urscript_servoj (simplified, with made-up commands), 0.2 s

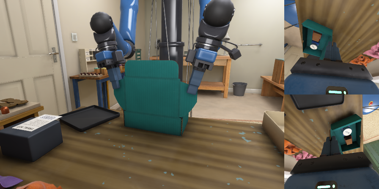R joints -6 19 95 14 -107 -60, 548 -124 160, 8 24 -97, -94 34 1, 6. L joints -1 25 84 16 -107 -77, 579 138 162, 2 -26 -97, 99 11 -1, 2. Torso joints 711. Base. Camera 1119 135 288, -93 -27 -26, -27 96 -2
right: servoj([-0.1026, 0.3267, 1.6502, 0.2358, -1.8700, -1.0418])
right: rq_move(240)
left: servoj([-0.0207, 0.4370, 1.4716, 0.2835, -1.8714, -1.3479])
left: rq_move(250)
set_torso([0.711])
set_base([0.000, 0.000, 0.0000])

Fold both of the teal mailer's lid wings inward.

right: servoj([-0.1197, 0.2930, 1.7006, 0.2119, -1.8476, -0.8720])
right: rq_move(254)
left: servoj([-0.0277, 0.3931, 1.5398, 0.2715, -1.8501, -1.1784])
left: rq_move(254)
set_base([0.000, 0.000, -0.0002])
